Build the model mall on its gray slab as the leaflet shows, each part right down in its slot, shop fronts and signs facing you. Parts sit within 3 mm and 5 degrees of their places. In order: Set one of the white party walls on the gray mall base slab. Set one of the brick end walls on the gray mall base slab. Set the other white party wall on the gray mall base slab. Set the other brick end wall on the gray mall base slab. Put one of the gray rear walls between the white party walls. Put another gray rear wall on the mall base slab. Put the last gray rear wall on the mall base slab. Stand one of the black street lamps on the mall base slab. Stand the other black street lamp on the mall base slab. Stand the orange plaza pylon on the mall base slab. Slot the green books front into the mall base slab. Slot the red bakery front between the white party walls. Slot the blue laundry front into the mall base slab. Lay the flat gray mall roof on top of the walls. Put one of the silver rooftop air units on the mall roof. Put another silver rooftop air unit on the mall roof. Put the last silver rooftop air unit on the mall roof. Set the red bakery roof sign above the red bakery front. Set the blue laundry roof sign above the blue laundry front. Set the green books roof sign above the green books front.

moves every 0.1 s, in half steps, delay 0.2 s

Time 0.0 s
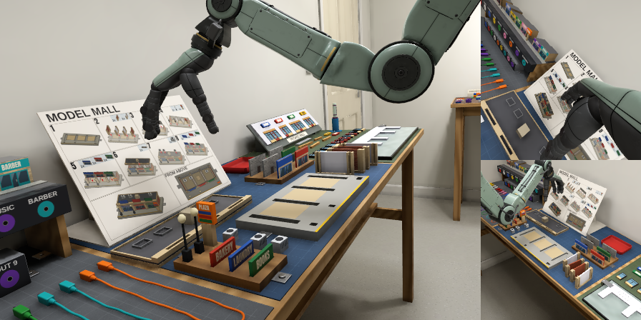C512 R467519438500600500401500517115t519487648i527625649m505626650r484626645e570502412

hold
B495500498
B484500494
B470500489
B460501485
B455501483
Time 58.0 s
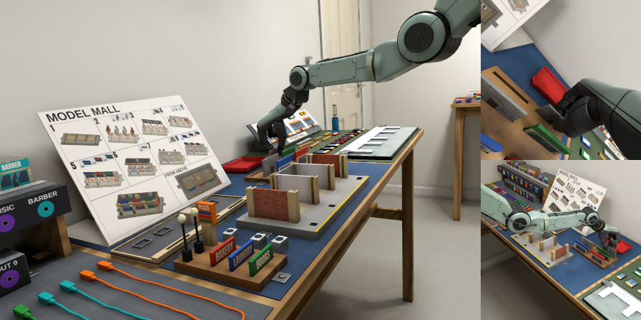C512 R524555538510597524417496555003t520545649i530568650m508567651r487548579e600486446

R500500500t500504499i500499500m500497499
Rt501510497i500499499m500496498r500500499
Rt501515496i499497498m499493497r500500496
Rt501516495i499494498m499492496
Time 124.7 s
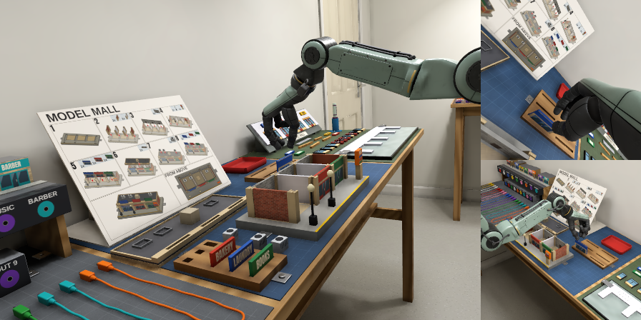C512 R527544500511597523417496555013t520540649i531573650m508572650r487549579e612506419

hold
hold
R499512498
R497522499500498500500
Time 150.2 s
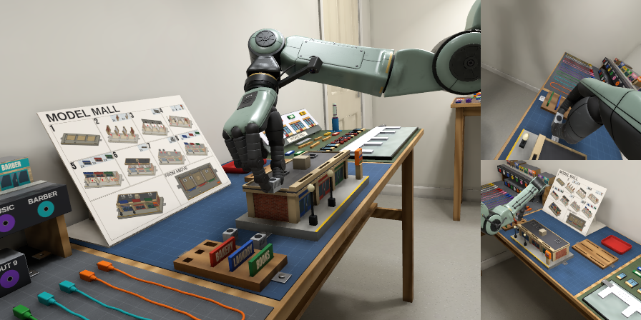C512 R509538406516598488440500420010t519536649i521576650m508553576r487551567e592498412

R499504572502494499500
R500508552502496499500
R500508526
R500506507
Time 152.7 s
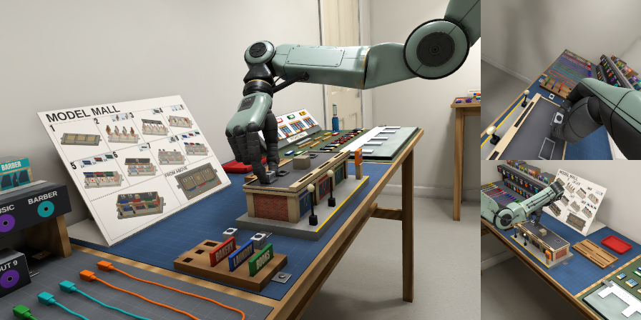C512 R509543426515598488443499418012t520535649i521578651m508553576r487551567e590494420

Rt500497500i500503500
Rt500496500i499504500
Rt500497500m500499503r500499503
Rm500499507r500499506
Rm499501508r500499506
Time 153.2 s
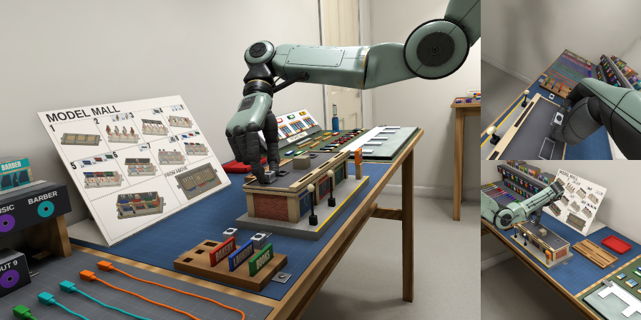C512 R509544426515598488443499418018t519531649i520582651m508553576r487551568e590494420

Rm500501506r500499507
Rm500500503r500499506
R500488500m500500503r500499505
R500476500
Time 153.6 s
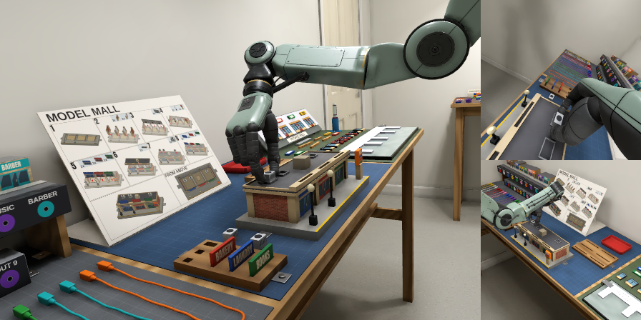C512 R509544426515598488443499418018t519531649i520583651m508553585r487549577e590494420

R500464500m500500503
R502458499r500500501
R500462500m500500502
R500472500m500500502
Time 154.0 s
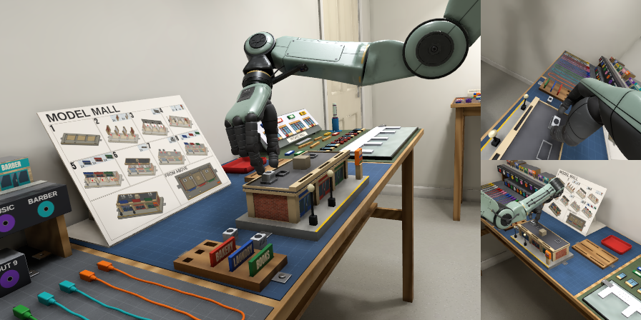C512 R510536426515598489443499418018t519531649i520583651m508553588r487549579e589493421

R500484500
hold
hold
hold
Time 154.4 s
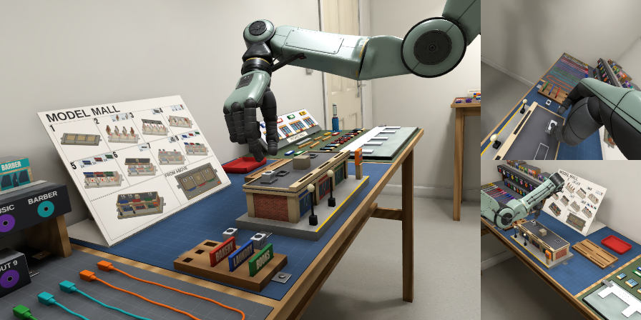C512 R510532426515598488443499418018t519531649i520583651m508553589r487549580e589493421

Rt500499500i500501500m499500501
Rt500490502i500512502m499501514
Rt500474502i504527502m498512537
Rt500467500i509534499m498546554
Rt500468497i508525497m498567543
Rt500479497i507517497m502558521
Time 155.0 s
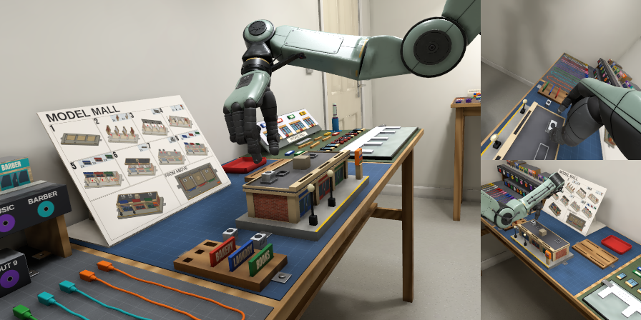C512 R510532426515598488443499418047t519514651i522603653m507557617r487549580e589493421

Rm503529503
Rm502511500
hold
R499500498500504500500t500503501i500493501m500495500
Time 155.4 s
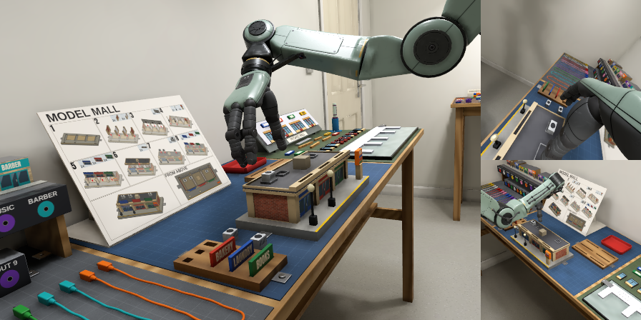C512 R510532426515598488443499418115t519487648i530625649m508622650r487549580e589493421

R495498496501510502500t500507501i500490501m500490500
R493498493501516502500t500510501i500488501m500488500
R491498489501522502500t500511500i500490500m500490500
R489500486502526503500t500510500i500490500m500490500
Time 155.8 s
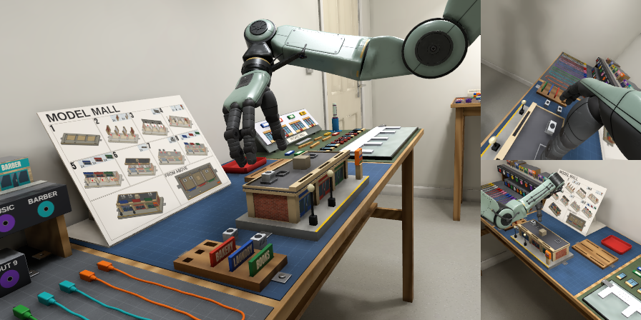C512 R509532426514598488439499421105t519492649i530616650m508617650r487549580e590494420

R489502486502526503500t500510500i500489500m500490500
R489502486502526503500t500511500i500489500m500489500
R490504488502526503500t500511500i500489500m500489500
R490506488502524503500t500511500i500489500m500489500
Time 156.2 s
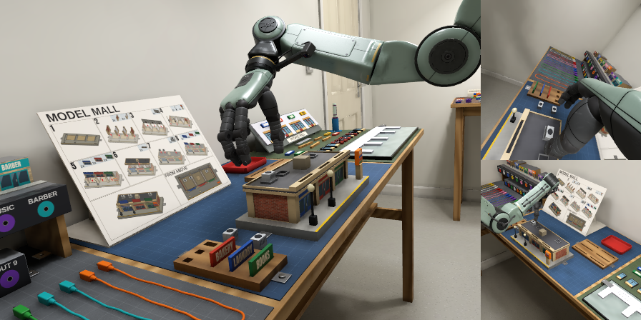C512 R506532423510599487425499434079t519505649i530603650m508604650r487549580e595499416

R489508486504524502500t500510500i500489500m500489500
R487508487504526502500t500510500i500489500m500489500
R487506487502526503500t500510500i500489500m500489500
R489506486501526502500t500510500i500494500m500493500
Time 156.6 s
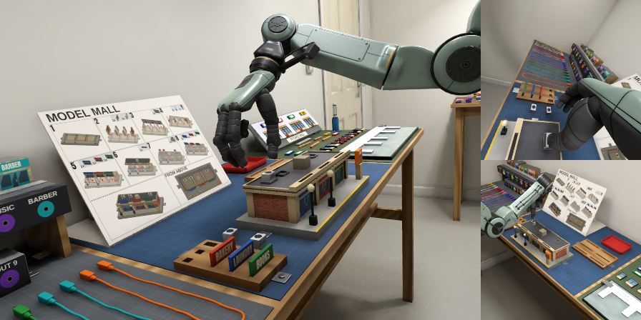C512 R503534420506599488413499450052t519519649i530589650m508590650r487549580e599502411

R489508486503526501500t500510500i500494500m500495500
R490508488504524502500t500500499i500497500m500498500
R489508486504524502500t501503499i500494499m500495499r500500498
R489508486504526502500t500502500i500499500m500498500r500499500
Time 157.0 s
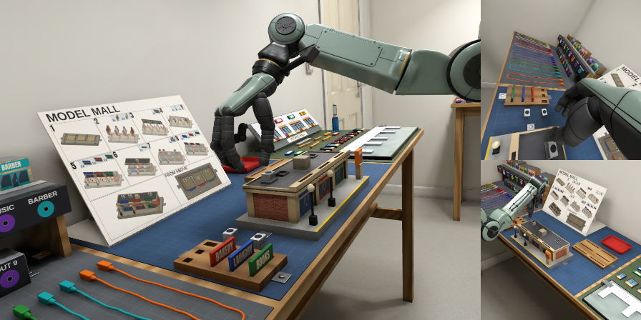C512 R500535417502599489404499471030t519530649i530579650m508580650r487549580e603505407

R489510486504526502500
R487508487506526501500t500503500r500500501
R489510486504526500500i500499500m500499500
R489512486503526501500t500505499i500497499m500497499r500501498
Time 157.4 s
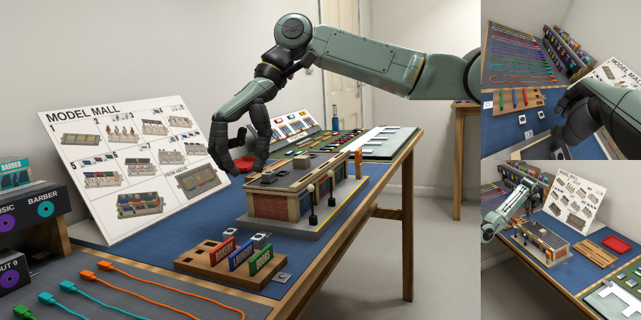C512 R498537414499600492401498488027t520532649i530577650m508578650r487548580e606507402

R487512487503524501500t500499501i500500499m501500500r500501500
R486514485504524500500t500500501i500501500m500501500r500500501
R489518486504526500500
R489524486503526501500t500501500
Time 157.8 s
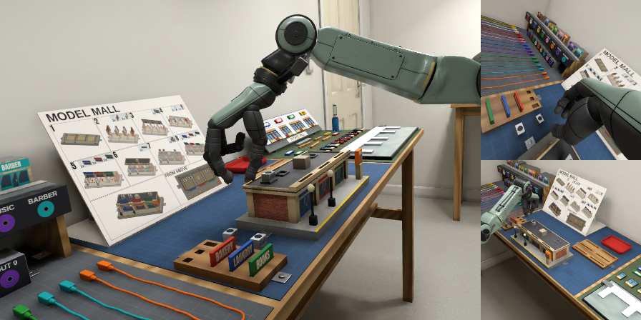C512 R495540412498600494400499507023t520534649i530576649m508577650r487549579e606508399

R489528486503526501500
R487530487504526500500
R487530487504526500500
R487530487504524500500
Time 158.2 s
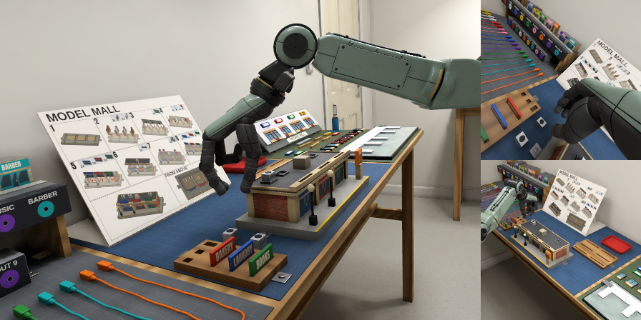C512 R492546408498600498405499530024t520534649i530577650m508578650r487548580e606508395

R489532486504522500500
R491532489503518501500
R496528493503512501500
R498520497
